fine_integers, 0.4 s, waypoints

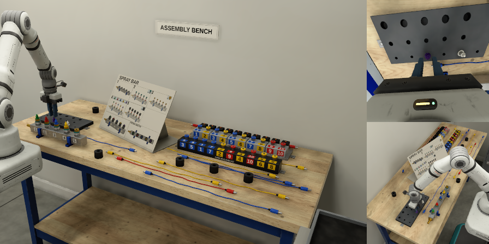R 534 229 60, -1 0 -100, -1 -100 0, 23. Base. Camera -716 -1198 741, 82 43 -38, 47 -88 1
53382,22851,6000,31385,-220,-103,2286,0,0,0

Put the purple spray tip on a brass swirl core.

53442,22842,3698,31378,-228,-113,2286,-5,-2,2
